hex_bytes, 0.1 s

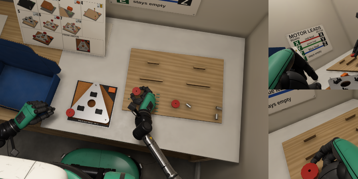R 10 1070 333, -48 65 60, 78 0 62, 20, tips 16 22 124, 15 69 125, 6 45 64, -10 43 57, -22 42 51. L -344 1013 233, 68 65 36, -41 73 -55, 0, tips 15 -36 125, 16 -57 125, 6 -44 74, -10 -40 66, -22 -39 60. Base. Camera 1146, 0 95 31, 100 0 0

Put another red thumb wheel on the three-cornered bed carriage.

89E7658B5891805794F1C800800800800800800800800800800800800800800800800800800800800800FFF800800800800800800800800800800800800800800800800800800
